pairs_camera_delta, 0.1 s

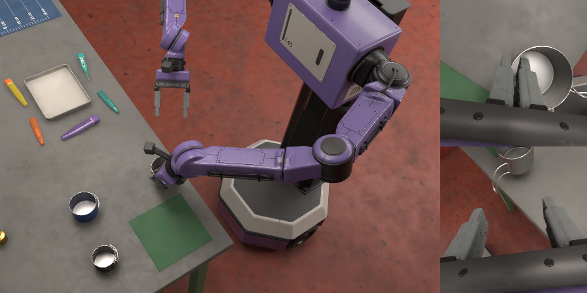R -141 -98 1360, -6 98 17, -100 -4 -9, 70. L -177 84 1312, -51 25 82, 49 -70 52, 10. Camera 1214, 9 -55 -83

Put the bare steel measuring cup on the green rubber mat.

R: position x=+0 y=+0 z=-1 | L: position x=+0 y=+0 z=+0 grip=-10
